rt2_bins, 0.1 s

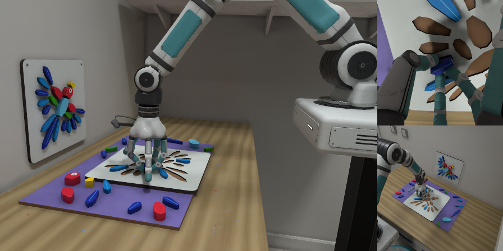R 583 71 42, 0 0 -100, -79 -61 0, 19, tips 0 -17 147, 109 -35 133, 10 14 147, -10 14 147, -108 -35 132. Base. Camera 335 817 350, 17 -96 -23, -98 -18 5

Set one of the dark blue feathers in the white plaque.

0 128 128 127 129 129 127 230 128 128 128 128 128 128 128 128 128 128 128 128 128 128 128 128 128 128
